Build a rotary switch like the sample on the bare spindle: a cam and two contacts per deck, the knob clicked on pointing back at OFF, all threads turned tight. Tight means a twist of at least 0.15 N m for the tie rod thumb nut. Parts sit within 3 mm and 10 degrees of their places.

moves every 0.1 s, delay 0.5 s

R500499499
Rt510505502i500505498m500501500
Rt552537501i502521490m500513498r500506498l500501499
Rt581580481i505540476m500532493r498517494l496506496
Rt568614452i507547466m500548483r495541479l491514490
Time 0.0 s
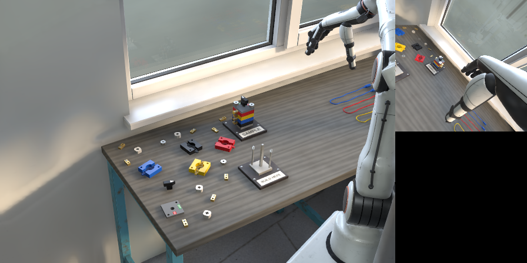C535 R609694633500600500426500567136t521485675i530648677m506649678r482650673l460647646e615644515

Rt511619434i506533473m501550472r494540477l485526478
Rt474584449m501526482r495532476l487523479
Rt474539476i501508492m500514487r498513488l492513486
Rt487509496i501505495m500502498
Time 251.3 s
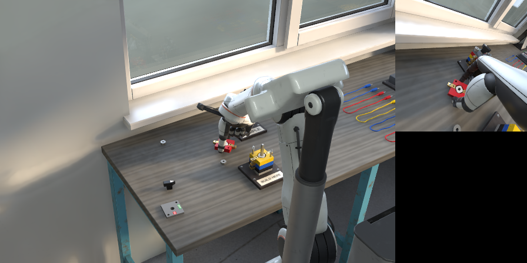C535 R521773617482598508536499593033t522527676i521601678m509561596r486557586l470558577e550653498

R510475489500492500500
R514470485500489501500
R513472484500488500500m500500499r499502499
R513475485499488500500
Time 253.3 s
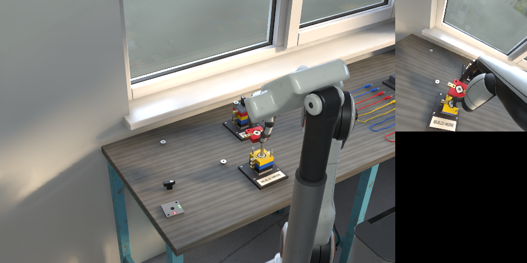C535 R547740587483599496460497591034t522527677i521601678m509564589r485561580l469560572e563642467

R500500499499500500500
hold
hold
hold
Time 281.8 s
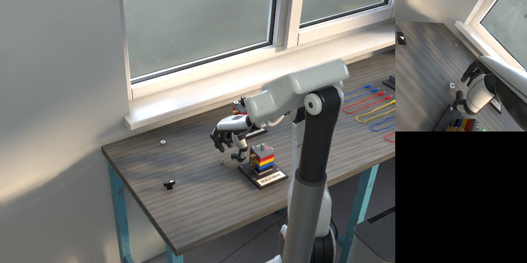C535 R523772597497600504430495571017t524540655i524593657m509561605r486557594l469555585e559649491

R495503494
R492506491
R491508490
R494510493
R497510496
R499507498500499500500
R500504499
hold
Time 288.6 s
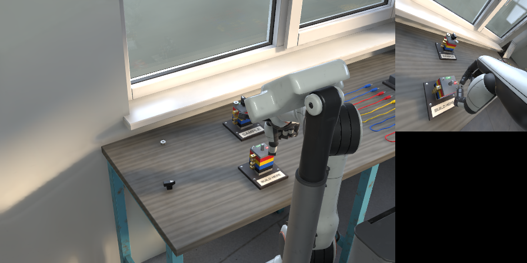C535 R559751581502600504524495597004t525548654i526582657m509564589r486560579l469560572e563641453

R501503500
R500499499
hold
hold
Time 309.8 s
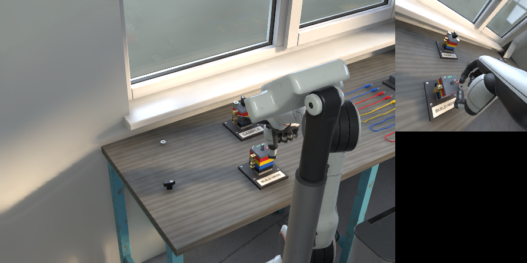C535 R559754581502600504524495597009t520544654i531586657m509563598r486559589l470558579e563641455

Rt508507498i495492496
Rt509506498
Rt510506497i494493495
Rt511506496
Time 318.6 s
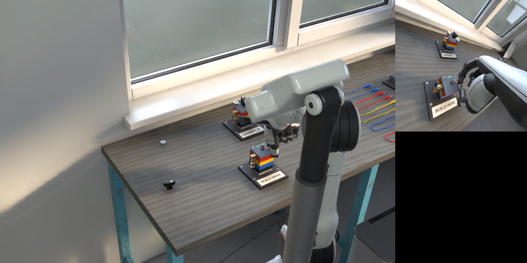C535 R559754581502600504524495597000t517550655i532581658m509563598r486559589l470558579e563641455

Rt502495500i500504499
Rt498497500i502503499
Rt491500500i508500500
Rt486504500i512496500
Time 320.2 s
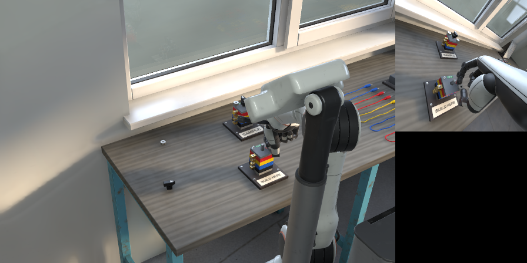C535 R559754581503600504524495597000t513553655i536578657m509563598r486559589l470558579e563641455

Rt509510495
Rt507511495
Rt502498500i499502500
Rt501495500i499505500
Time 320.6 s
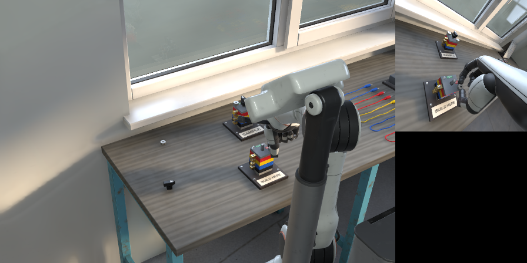C535 R559754581502600504524495597002t518549655i531581658m509563598r486559589l470558579e563641455

Rt499495500i500504499
Rt494498500i506501499
Rt488502500i511498500
Rt486506500i513494500
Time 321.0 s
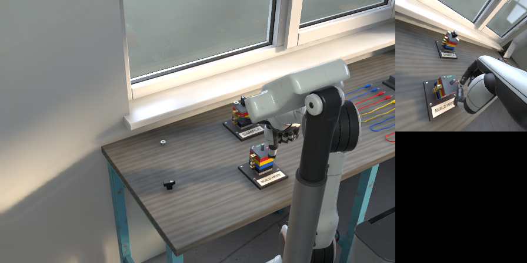C535 R559754581502600504524495597003t526548654i526582657m509563598r486559589l470558579e563641455

Rt490507500i508494500
Rt498508499i501492499
Rt505510498i495491497
Rt508511497i493489496
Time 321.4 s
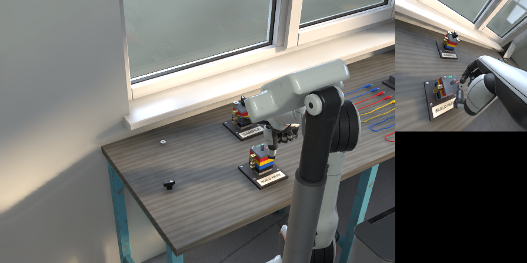C535 R559754581502600504524495597010t522544654i529586657m509563598r486559589l470558579e563641455

Rt509507498i495492496
Rt509506498i495492496
Rt510506497i495493495
Rt510506497i494493495
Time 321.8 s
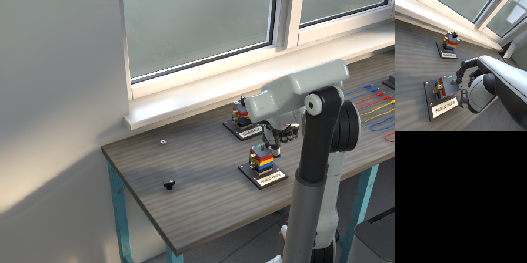C535 R559754581502600504524495597000t511553654i539578657m509563598r486559589l470558579e563641455

Rt511507496
Rt511508495i495492494
Rt510509495i495491494
Rt510509495i496491495
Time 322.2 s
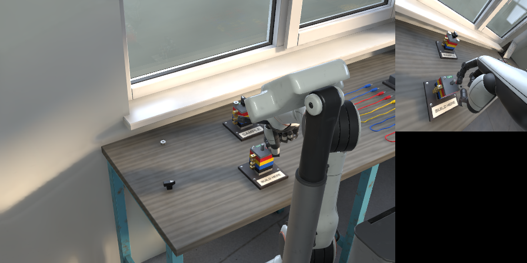C535 R559754581503600504524495597000t513553655i536578658m509563598r486559589l470558579e563641455

hold
Rt504499500i500501500
Rt502496500i500504500
Rt501495500i500504499
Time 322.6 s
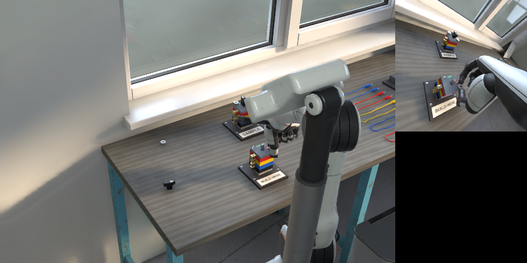C535 R559754581502600504524495597002t520549655i530581658m509563598r486559589l470558579e563641455

Rt496497500i503502499
Rt490501500i509499500
Rt486505500i513496500
Rt488507500i511494500
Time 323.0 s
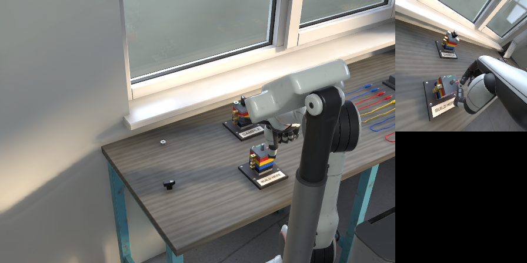C535 R559754581502600504524495597005t525547654i525584658m509563598r486559589l470558579e563641455

Rt495507499i504493499
Rt503509499i497491498
Rt507511497i493489496
Rt509508498
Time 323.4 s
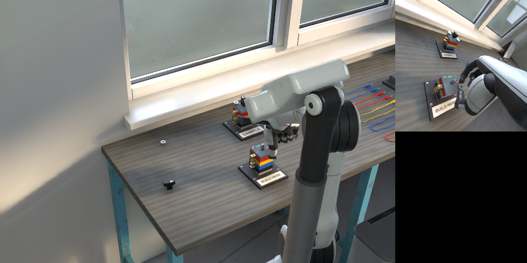C535 R559754581502600504524495597009t518544654i532586657m509563598r486559589l470558579e563641455

hold
Rt510506497i495492495
Ri494493495
Rt511506496i493493495
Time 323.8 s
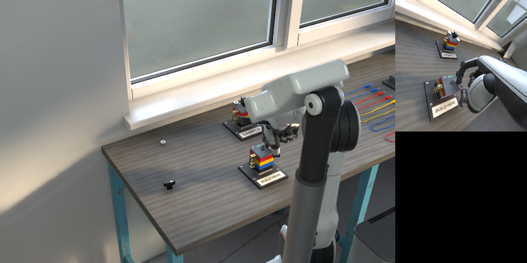C535 R559754581502600504524495597000t512553654i538578657m509563598r486559589l470558579e563641455

Rt512507495i494492494
Rt512508495i495491494
Rt510510495i496491494
Rt509511496i498490495
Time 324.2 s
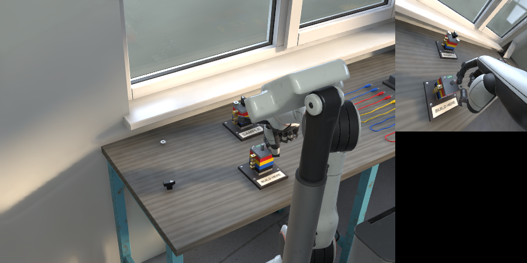C535 R559754581503600504524495597000t513552655i536578658m509563598r486559589l470558579e563641455

Rt504500500i499500500
Rt502497500i500503500
Rt501495499i499504499
Rt498496500i501503499
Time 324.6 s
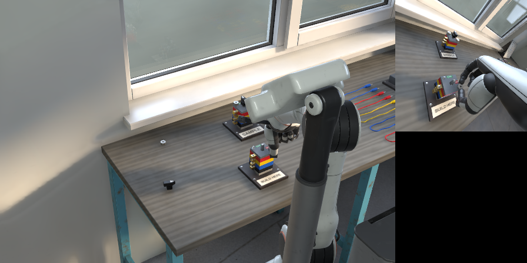C535 R559754581502600504524495597003t521548655i528582658m509563598r486559589l470558579e563641455

Rt492499500i506501500
Rt487503500i512497500
Rt487507500i513494500
Rt492507500i507493500
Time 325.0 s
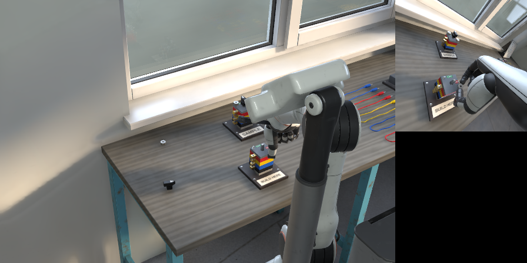C535 R559754581502600504524495597007t526546655i525585658m509563598r486559589l470558579e563641455

Rt500508499i500492498
Rt506510497i494490496
Rt508511497i493489495
Rt508507498i495492496
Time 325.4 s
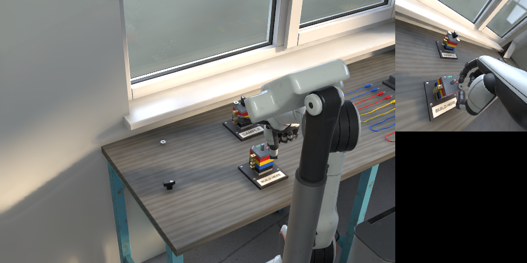C535 R559754581503600504523495597007t515545654i535585657m509563598r486559589l470558579e563641455

Rt509506498i495492496
Rt510506497
Rt510506496i494493494
Rt511507496i494492494
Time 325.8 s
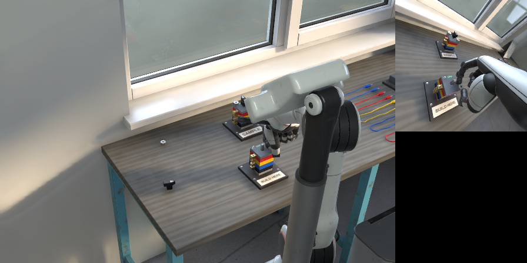C535 R559754581503600504524495597000t512554654i537578657m509563598r486559589l470558579e563641455

Rt511508495i494492494
Rt511509495i496491494
hold
Rt508510496i500490495
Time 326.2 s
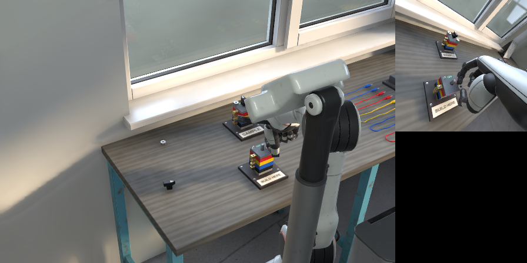C535 R559754581503600504524495597000t514552655i535579658m509563598r486559589l470558579e563641455

Rt503498500i499501500
Rt502495500i498504500
Rt501496500i499504499
Rt495498500i504502499
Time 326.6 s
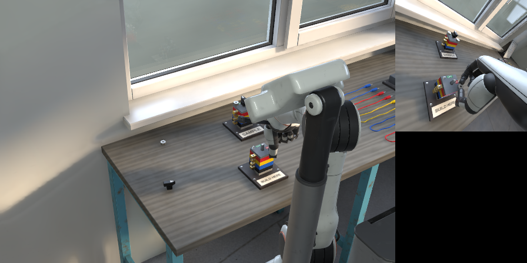C535 R559754581502600504524495597003t522549654i527582657m509563598r486559589l470558579e563641455

Rt489502500i510499500
Rt485505500i513495500
Rt489507500i510494500
Rt497507499i503493499
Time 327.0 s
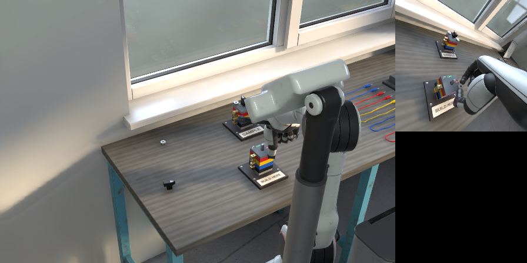C535 R559754581502600504524495597008t526545654i525585658m509563598r486559589l470558579e563641455

Rt504509498i496491497
Rt508511497i493489496
Rt508507498
Rt509506498i495492496
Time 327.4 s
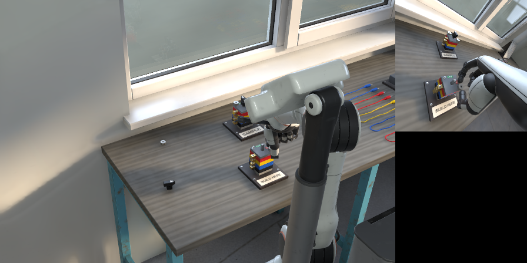C535 R559754581503600504523495597005t512547654i538583657m509563598r486559589l470558579e563641455

Rt510506497
Rt510506497i494493495
Rt511507496
Rt511508495i494492494
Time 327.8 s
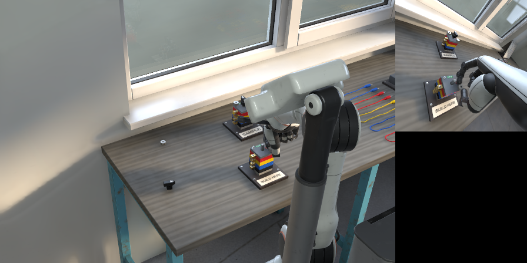C535 R559754581503600504524495597000t512553654i537578657m509563598r486559589l470558579e563641455

Rt511509495i495491494
Rt511509495
Ri499490495
Rt504499500i499500499
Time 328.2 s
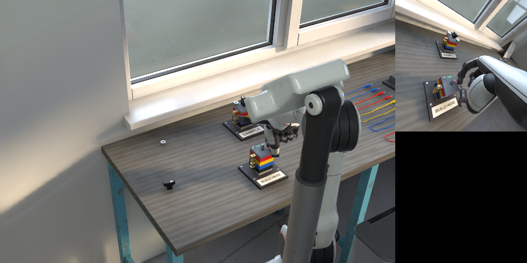C535 R559754581503600504524495597000t515551655i534580658m509563598r486559589l470558579e563641455

Rt502496500i499503499
Rt501495500i499504499
R499500500t498497500i502503500
Rt491500500i508500500
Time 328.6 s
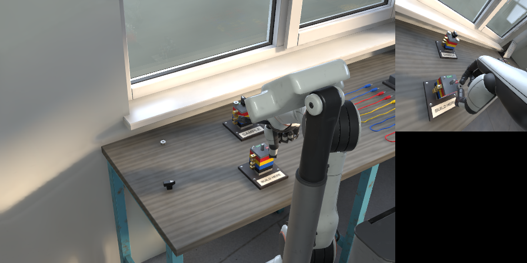C535 R559754581502600504524495597003t523548654i526582658m509563598r486559589l470558579e563641455

Rt486504500i512496500
Rt487507500i512494500
Rt494507500i506493500
Rt502509499i499492498
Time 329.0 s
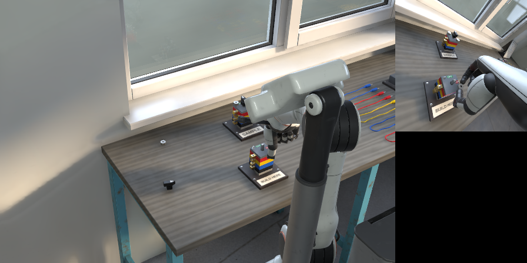C535 R559755581502600504524495597009t526544654i525586657m509563598r486559589l470558579e563641455

Rt507510498i494489496
Rt508510497i493490495
Rt508507498i494492496
Rt509506497
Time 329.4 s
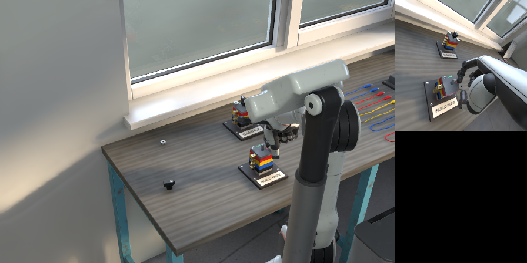C535 R559755581503600504523495597002t511549654i539582657m509563598r486559589l470558579e563641455

Rt509506496i495492495
Rt510507496i495492495
Rt510507495i494492494
Rt510508495i494492494
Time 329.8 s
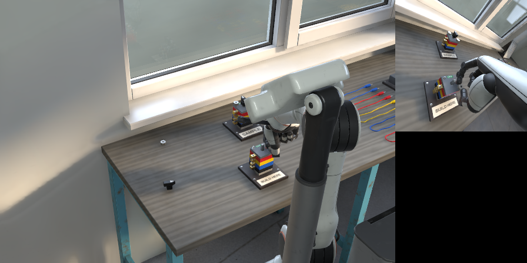C535 R559755581503600504524495597000t513554655i537578657m509563598r486559589l470558579e563641455

Rt510509495i495491494
hold
Ri500490495
Rt502498500i499502500
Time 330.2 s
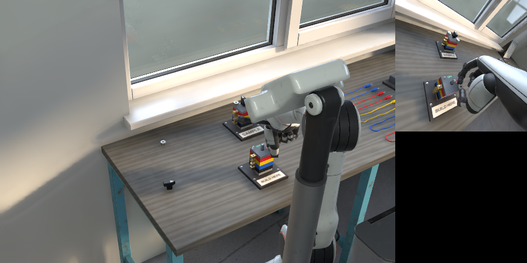C535 R559754581502600504524495597000t517550655i534580658m509563598r486559589l470558579e563641455

Rt501495500i499505500
Rt499496500i500504499
Rt494498500i506502499
Rt488502500i511498500
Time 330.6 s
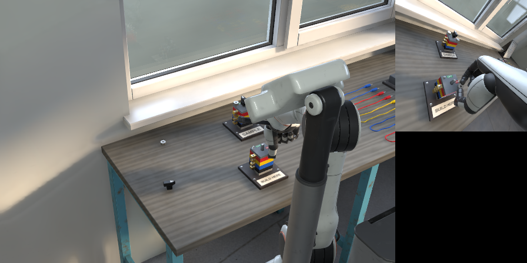C535 R559755581502600504524495597003t525548654i526582657m509563598r486559589l470558579e563641455

Rt486506500i513494500
Rt490507500i508493500
Rt498508499i501493499
Rt505510498i495491497
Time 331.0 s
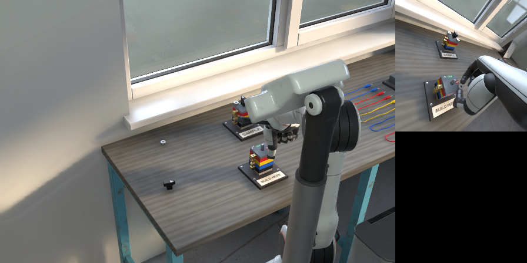C535 R559755581502600504524495597010t525544654i525586657m509563598r486559589l470558579e563641455

Rt509511497i494489496
Rt509506498i495492496
hold
Rt510506497i494493495
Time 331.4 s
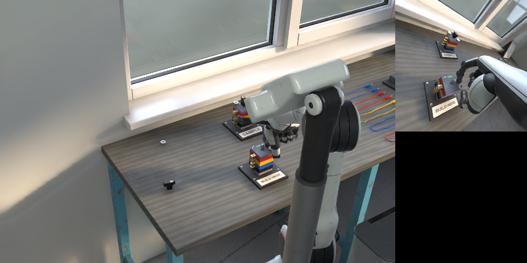C535 R559755581502600504523495597000t510550654i539580657m509563598r486559589l470558579e563641455

Rt510506497i494493495
Rt511507496i494493495
Rt512508495i495492494
Rt511509495i495491494
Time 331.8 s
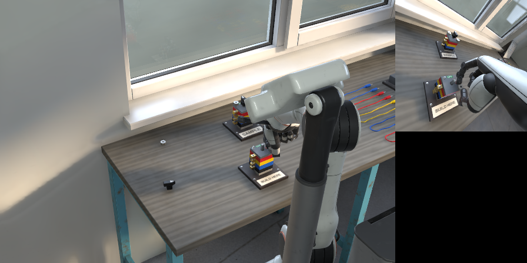C535 R559754581503600504524495597000t512554654i537577657m509563598r486559589l470558579e563641455

Rt511509495
Ri499490495
Rt503499500i499501500
Rt502496500i500504500
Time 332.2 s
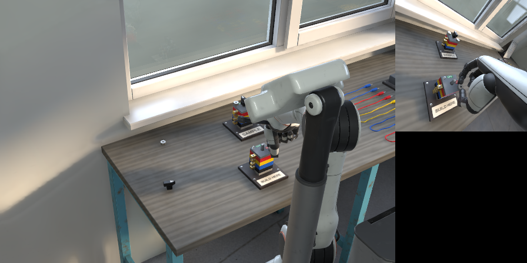C535 R559754581503600504524495597000t517550655i532581658m509563598r486559589l470558579e563641455

Rt501495500i499504499
Rt497497500i503502499
Rt490501500i509499500
Rt486505500i513496500
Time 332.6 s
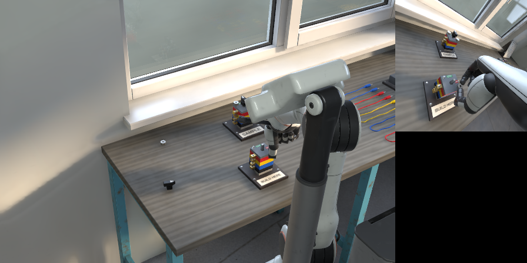C535 R560755581502600504524495597003t525548654i525582658m509563598r486559589l470558579e563641455

Rt488507500i511494500
Rt495507499i504493499
Rt503509499i498491498
Rt508511497i494489496
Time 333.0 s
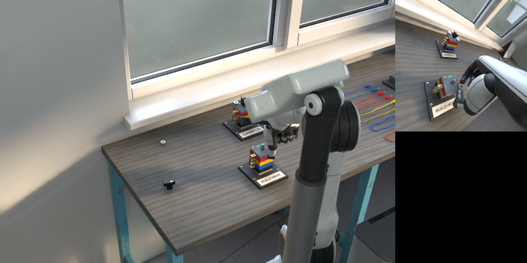C535 R559755581502600504524495597010t523544654i527586657m509563598r486559589l470558579e563641455

Rt509507498i494491496
hold
Rt509506497i494492495
Rt510507497i494492495
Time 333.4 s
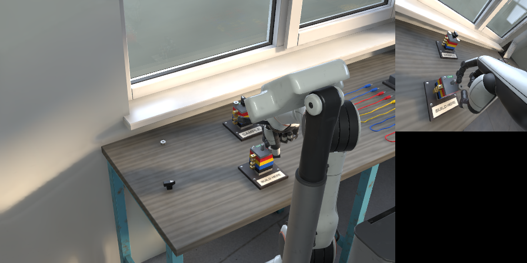C535 R559755581502600504523495597000t510552654i539579657m509563598r486559589l470558579e563641455

Rt511507496i494492494
Rt511508495i494492494
Rt511509495i494491494
Rt510509495
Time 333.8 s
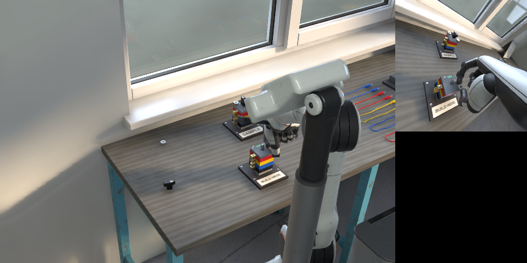C535 R559754581503600504524495597000t513553655i537578658m509563598r486559589l470558579e563641455

Rt509510495i498490495
Rt504499500i498500500
Rt503497500i499503500
Rt502495500i499505499
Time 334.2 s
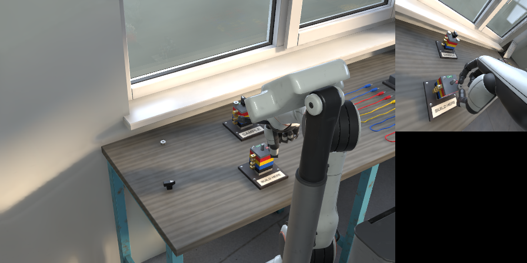C535 R559754581503600504524495597002t519549655i531581658m509563598r486559589l470558579e563641455

Rt499497500i501503499
Rt492499500i507501500
Rt487503500i512497500
Rt486506500i513494500
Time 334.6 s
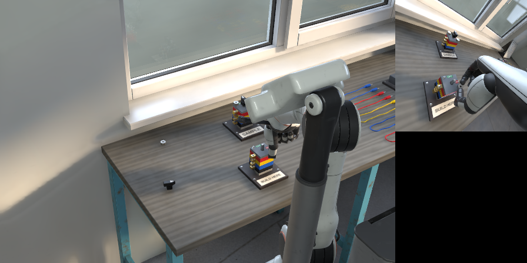C535 R559755581502600504524495597005t524547655i525583658m509563598r486559589l470558579e563641455

Rt492507499i507493499
Rt500508499i500492498
Rt506510498i494490497
Rt508511497i493490496
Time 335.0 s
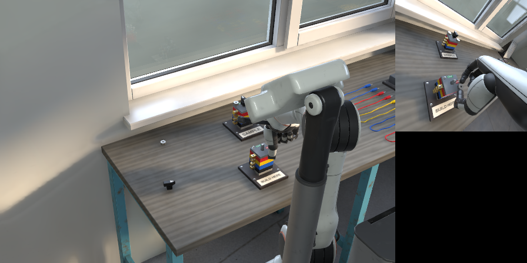C535 R559755581502600504524495597010t520544655i530587657m509563598r486559589l470558579e563641455

Rt508506498
Rt509506497i495492495
Rt510506497i495492495
Rt511506496i494492494
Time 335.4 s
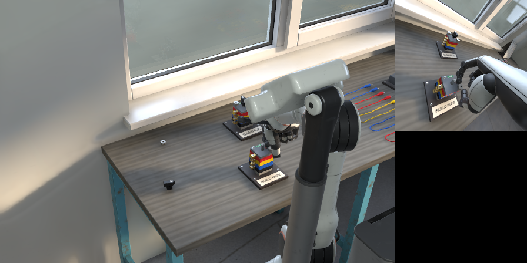C535 R559755581502600504524495597000t511553654i539578656m509563598r486559589l470558579e563641455

Rt512507496i494492494
Rt512508495i495492494
Rt511509495i496491494
Rt511510496
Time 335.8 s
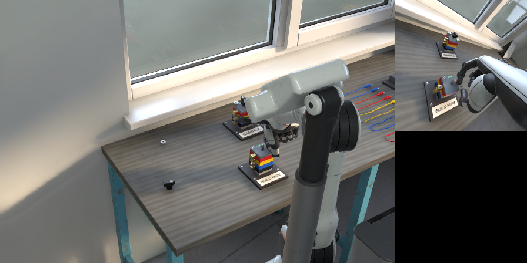C535 R559754581503600504523495597000t513552655i536578658m509563598r486559589l470558579e563641455

Rt510510496i499490495
Rt506498500i499502500
Rt504495500i499505500
Rt502495500
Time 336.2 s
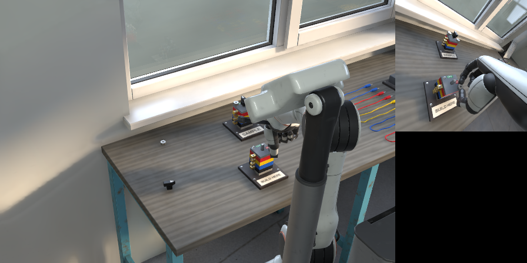C535 R559755581503600504523495597002t518550654i529581658m509563598r486559589l470558579e563641455

R500500500t495497500i504502500
Rt489501500i510498500
Rt485505500i513495500
Rt489507500i509493500
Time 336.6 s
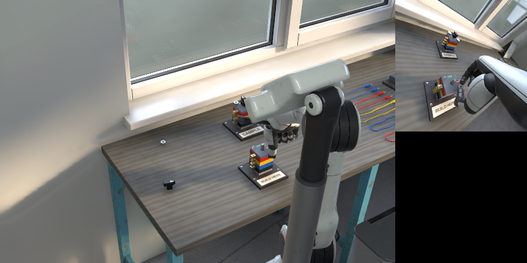C535 R559755581502600504523495597005t525547654i526584657m509563598r486559589l470558579e563641455

Rt497508499i503493498
Rt504510498i496491497
Rt508511497i493489495
Rt508507498i494492496
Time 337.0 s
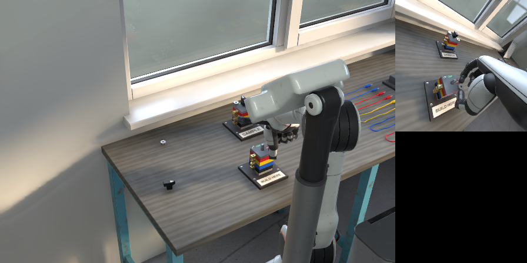C535 R559755581502600504524495597009t517545654i533585657m509563598r486559589l470558579e563641455

Rt509506498
Rt510506497
Rt511506497i495493495
Rt512506497i494493495
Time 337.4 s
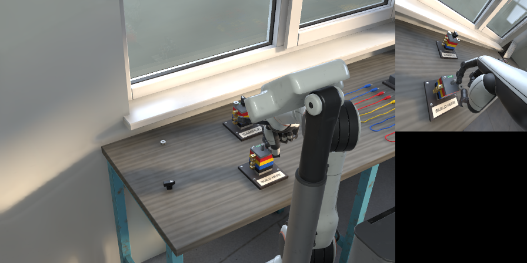C535 R559755581502600504524495597000t512554654i538577657m509563598r486559589l470558579e563641455

Rt513506496i493493495
Rt514507496
Rt514508496i497491495
Rt513508496
